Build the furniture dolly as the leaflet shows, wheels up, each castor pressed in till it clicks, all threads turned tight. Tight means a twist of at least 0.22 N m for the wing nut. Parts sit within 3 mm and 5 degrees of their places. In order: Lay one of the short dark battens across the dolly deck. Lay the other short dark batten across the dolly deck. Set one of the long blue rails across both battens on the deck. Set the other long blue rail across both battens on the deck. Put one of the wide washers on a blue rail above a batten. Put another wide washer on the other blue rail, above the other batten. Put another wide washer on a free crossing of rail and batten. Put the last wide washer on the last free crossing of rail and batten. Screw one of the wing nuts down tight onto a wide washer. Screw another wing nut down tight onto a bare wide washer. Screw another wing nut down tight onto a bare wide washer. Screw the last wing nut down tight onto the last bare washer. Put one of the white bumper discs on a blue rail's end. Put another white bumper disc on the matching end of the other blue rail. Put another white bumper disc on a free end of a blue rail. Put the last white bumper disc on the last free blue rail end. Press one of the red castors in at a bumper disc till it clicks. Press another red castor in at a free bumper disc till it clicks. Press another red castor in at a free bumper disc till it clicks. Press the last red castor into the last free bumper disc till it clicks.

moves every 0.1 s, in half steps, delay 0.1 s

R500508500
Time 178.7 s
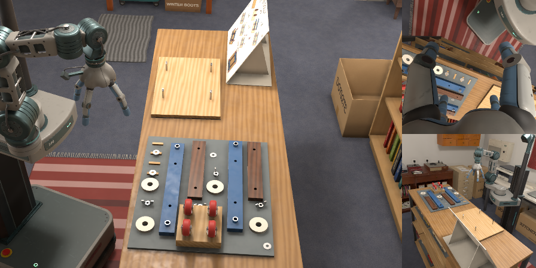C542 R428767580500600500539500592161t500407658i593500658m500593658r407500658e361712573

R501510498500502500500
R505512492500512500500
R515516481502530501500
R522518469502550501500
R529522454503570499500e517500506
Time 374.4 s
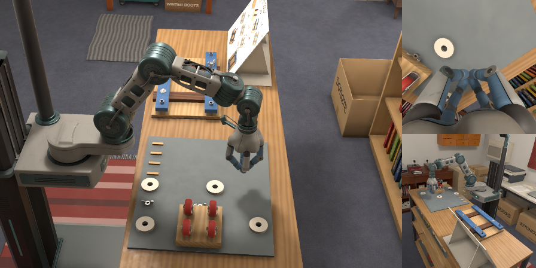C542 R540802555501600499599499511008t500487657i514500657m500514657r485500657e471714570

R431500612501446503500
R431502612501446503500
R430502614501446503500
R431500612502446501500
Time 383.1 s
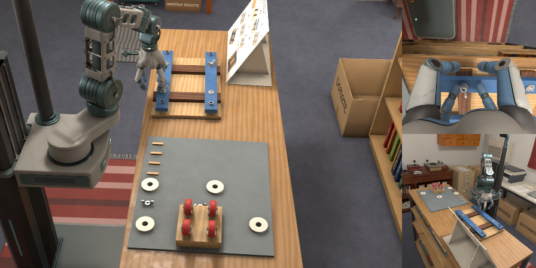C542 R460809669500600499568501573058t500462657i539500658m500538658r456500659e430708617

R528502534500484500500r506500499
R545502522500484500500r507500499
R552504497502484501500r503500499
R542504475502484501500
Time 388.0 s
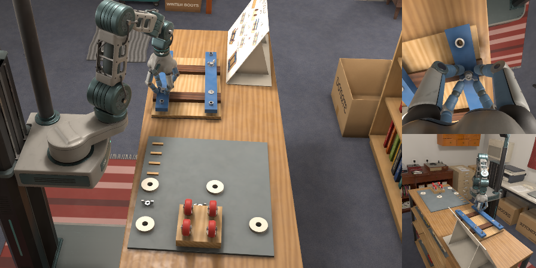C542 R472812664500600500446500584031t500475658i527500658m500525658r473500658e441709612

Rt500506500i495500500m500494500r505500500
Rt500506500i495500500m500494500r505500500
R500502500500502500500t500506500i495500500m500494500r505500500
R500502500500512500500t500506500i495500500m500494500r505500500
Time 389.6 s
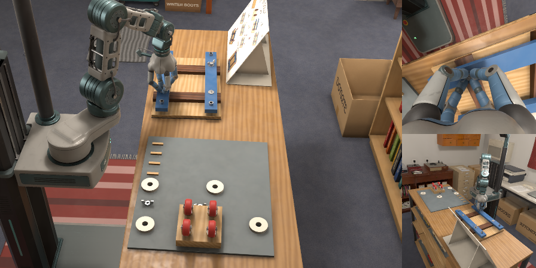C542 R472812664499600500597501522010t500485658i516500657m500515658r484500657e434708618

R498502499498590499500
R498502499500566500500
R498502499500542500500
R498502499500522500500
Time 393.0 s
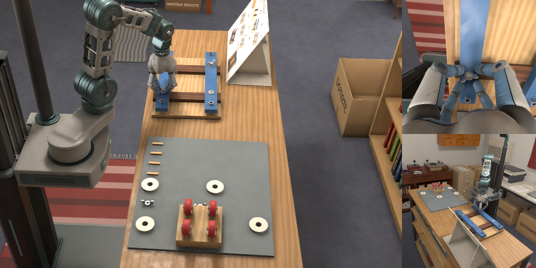C542 R472812664499600500574501433035t500473658i529500657m500527657r471500657e430708620

hold
hold
R500488500t500490500i510500500m500510500r490500500
R501472498r490500500
R508458488i508500500
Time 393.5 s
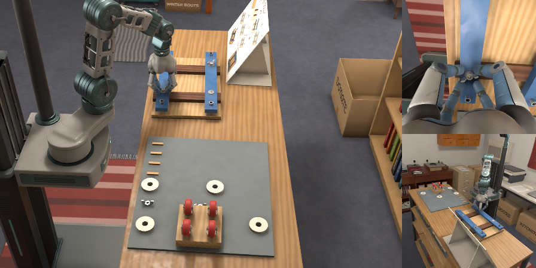C542 R472810664499600500574501433044t500468658i531500657m500531657r469500658e429708619

R518456469
R538474434
R551496405500502500500
R554508385
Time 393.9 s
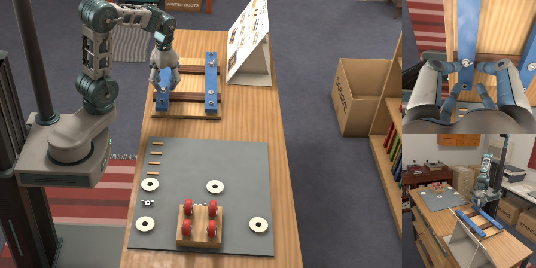C542 R478802654500600501574501433054t500463658i536500657m500537657r463500657e428707611

R547510378
R535508375
R524508373497502501500e487500461
R518508371
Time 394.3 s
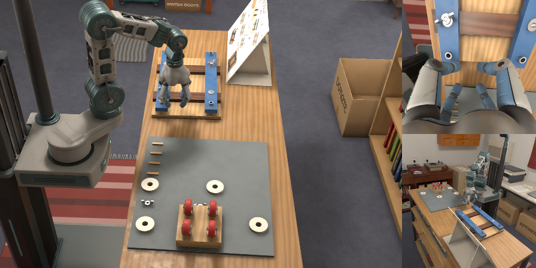C542 R487804628500600501573501432055t500463658i536500657m500537657r463500657e428706601

R515508372498502499500
R511510372
R505510370499502502500
R495508371499504502500
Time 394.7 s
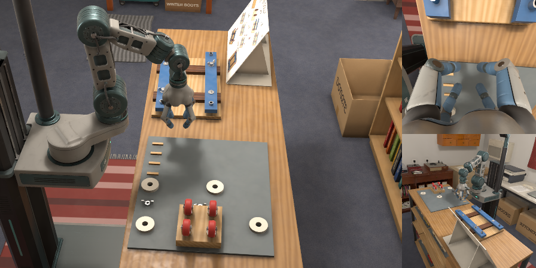C542 R490805600500600501573501431055t500463658i536500657m500537657r463500657e426707593

R487508371
R480508371
R476508373e498504485
R468508375497502501500e511500502
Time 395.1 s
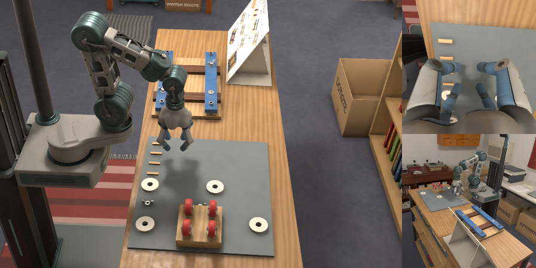C542 R487806573500600501572501430055t500463658i536500657m500537657r463500657e426708588

R462508378e524498511
R455508381497502501500e536496506
R449510382e542494494
R445508389497502501500e541494481
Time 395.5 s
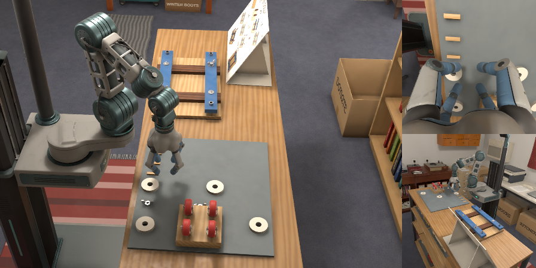C542 R478808547500600501571500429055t500463658i536500657m500537657r463500657e433707587

R445506403e535496475
R457506430499502502500e524498477
R473504457
R487504480
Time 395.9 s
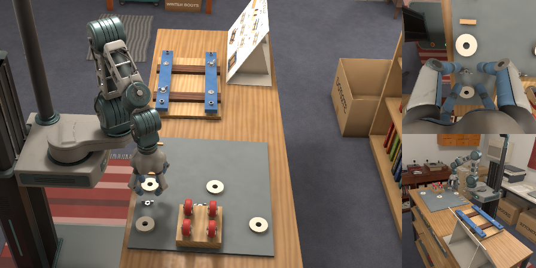C542 R468809529500600501570501428055t500463658i536500657m500537657r463500657e439707582

hold
hold
hold
hold
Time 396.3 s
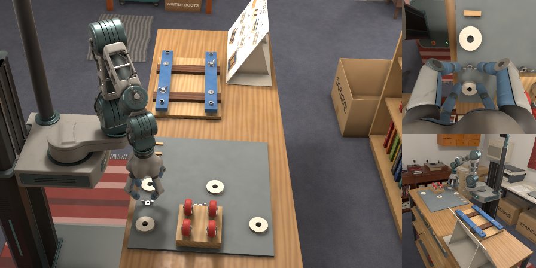C542 R467809527499600500570501428055t500463658i536500657m500537657r463500657e439707581

hold
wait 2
R501516498500504500500t500511500i490500500m500489500r511500500
R503532499498506499500t500504499i496500499m500496499r504500499
R503548499500506500500t500504500i497500500m500497500r504500500e518502483
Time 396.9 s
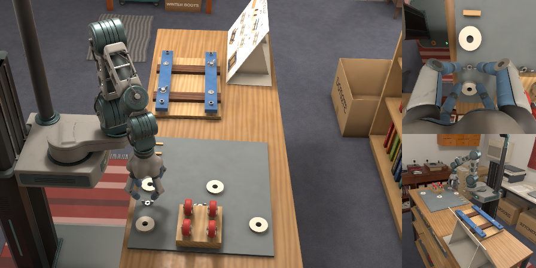C542 R467811527499600500569500427045t500469658i532500657m500532657r468500658e440707579

R502556501501504498500t500504500i495500500m500496500r505500500
R499548502i496500500m500496500r504500500
R499532497498502499500i496500500m500496500r504500500
R500516500t500503499i497500499m500497499r503500499
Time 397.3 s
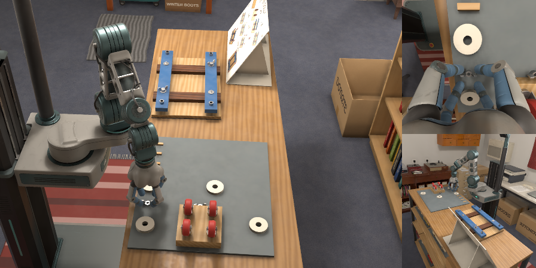C542 R467820527500600500567500425036t500473658i528500657m500528657r472500657e444708574

Rt500505498i494500498m500494498r506500498
Rt500502500i499500500m500499500r501500500
Rt500503499i496500499m500496499r504500499
Rt500503501i498500501m500498501r502500501
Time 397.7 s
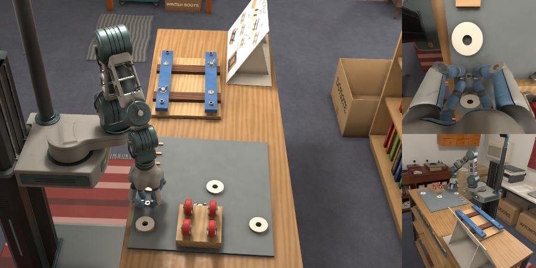C542 R467821527500600500566500425027t500477656i523500656m500524656r477500656e444708574

Ri498500501m500498501
Rt500503501i498500501m500498501r502500501
Rt500504500i497500501m500497501r503500501
Rt500505500i496500500m500496500r504500500
Rt500505500i495500500m500496500r505500500
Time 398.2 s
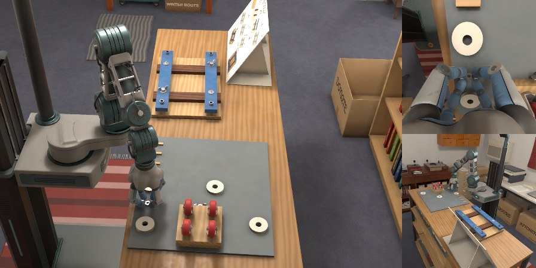C542 R467821527500600500566500425020t500482657i521500657m500521657r480500657e444708574

Rt500505500i495500500m500495500r505500500
Rt500505500i495500500m500496500r505500500
Rt500505500i495500500m500495500r505500500
Rt500499500i495500500m500495500r499500500
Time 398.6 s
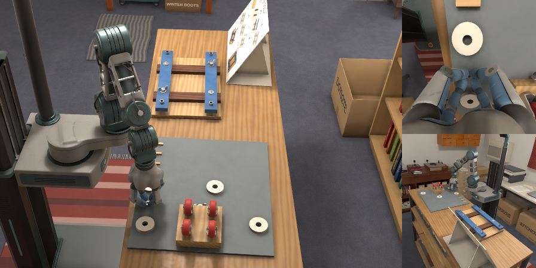C542 R467821527500600500566500425010t500487658i515500657m500516657r484500658e444708574

Rt500499499i495500500m500500499r499500499
Rt500505498i496500498m500496498r506500497
Rt500507498i496500497m500495497r509500497
hold
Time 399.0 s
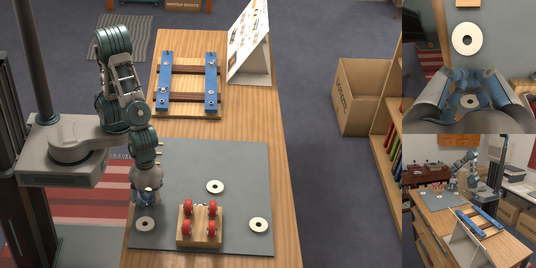C542 R467821527500600500566500425009t500488658i513500658m500515657r485500657e444708574

Ri496500497r507500497
hold
hold
R500488500
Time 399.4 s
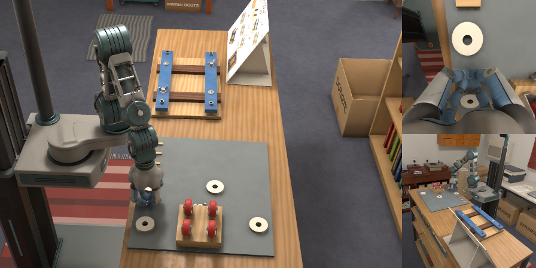C542 R467821527500600500566500425007t500489658i513500657m500515657r485500658e444708574

R503470502500498500500
R514452519500488500500
R531442541500474500500
R549442569500460500500
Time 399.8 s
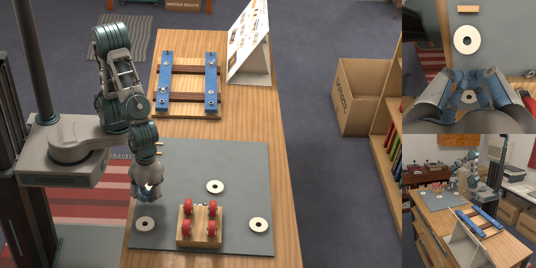C542 R469813530500600500571499429007t500489658i513500657m500515657r485500658e440707583

R562446589502448501500
R566460601502442501500
R566474609500438500500
R562488615500436500500
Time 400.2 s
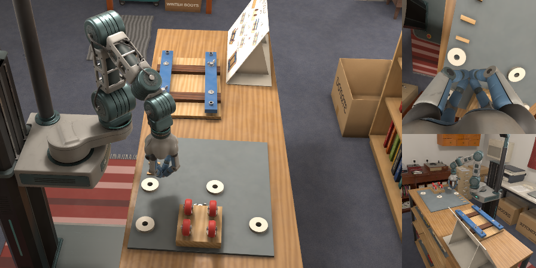C542 R482803549500600500592500461007t500489658i513500657m500515657r485500658e434707594

R558496618502434501500e493498529
R555502618502434501500
R555502618503436499500
R555500618501436498500
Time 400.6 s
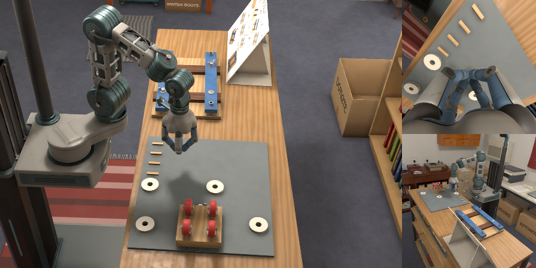C542 R494801574499600499600501509007t500489658i513500657m500515657r485500658e435707599

R551498620501436498500
R547498623503436499500
R546496622503434499500
R543494622503434499500
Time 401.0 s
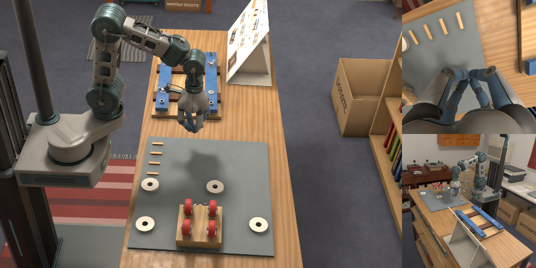C542 R505801600499600500584501554007t500489658i513500657m500515657r485500658e441708603

R539492625501436498500t500505497i497500499m499495498
R537490624501436498500
R535490624503436499500
R532490625503436499500m499496498e538522548
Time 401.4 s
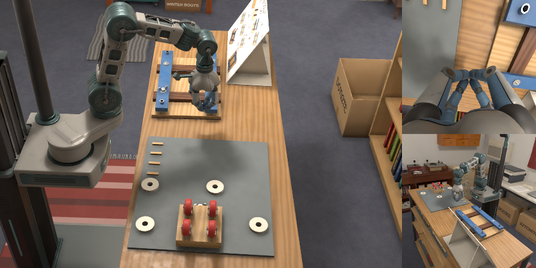C542 R513798627499600499549501587007t500489658i513500657m500514657r485500658e449711611

R527488624501438498500
R522488621501440498500
R518490609503446499500
R513494580503460499500
